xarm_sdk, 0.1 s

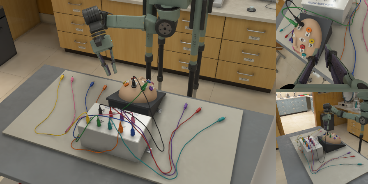R 682 -107 157, 33 46 -82, 45 -84 -29, 18. Base. Camera 1649 409 896, -73 -30 -62, -37 93 -2
arm.set_servo_cartesian([681.8, -107.1, 157.4, -160.3, -28.8, 18.3])
arm.set_gripper_position(128)
base.move(0.0, 0.0, 0.0)

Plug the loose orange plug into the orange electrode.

arm.set_servo_cartesian([681.7, -127.9, 125.8, -165.7, -16.3, 13.7])
base.move(0.0, -0.1, 0.0)
